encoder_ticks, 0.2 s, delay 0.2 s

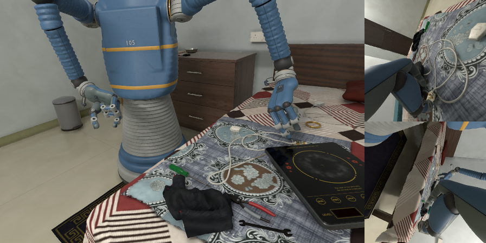R joints 105 -9 4 121 -47 76 -91, 536 -5 121, 83 31 -47, -39 92 -7, 33, tips 27 34 198, 27 116 200, 11 70 120, -19 65 107. L joints 112 43 -39 95 -66 57 -20, 455 837 78, 25 47 -85, -82 57 7, 36, tips 26 -32 198, 27 -118 200, 11 -70 120, -18 -65 107. Torso joints 149. Camera 1341 551 518, -89 -20 -41, -19 98 -6
3239,1945,2094,3430,1513,2908,1015,33,27,34,198,27,116,200,11,70,120,-19,65,107,3325,2534,1601,3126,1302,2696,1824,36,26,-32,198,27,-118,200,11,-70,120,-18,-65,107,149

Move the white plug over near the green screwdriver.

3240,1945,2094,3430,1514,2908,1015,34,27,34,198,27,116,199,11,70,120,-19,65,107,3315,2538,1609,3114,1301,2693,1827,36,27,-32,198,26,-118,200,11,-70,120,-18,-65,107,149
